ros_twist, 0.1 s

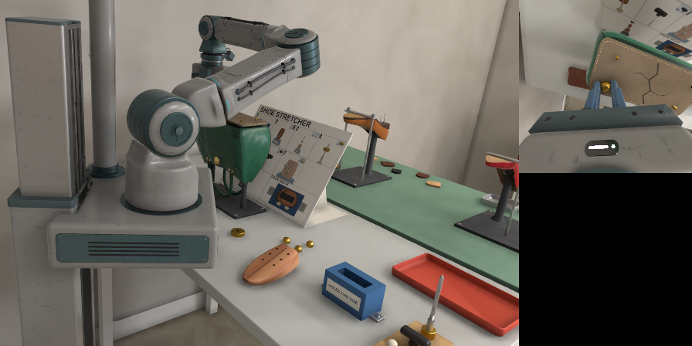R 172 497 287, 1 1 -100, 82 -57 0, 19. Base. Camera 104 -886 555, 16 93 -32, 99 -14 9

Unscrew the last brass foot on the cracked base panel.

twist: {linear: {x: 0.000, y: 0.000, z: 0.000}, angular: {x: -0.01, y: -0.02, z: -2.13}}
gripper: {position: 0.030}
cmd_vel: {linear: {x: 0.000, y: 0.000}, angular: {z: 0.00}}
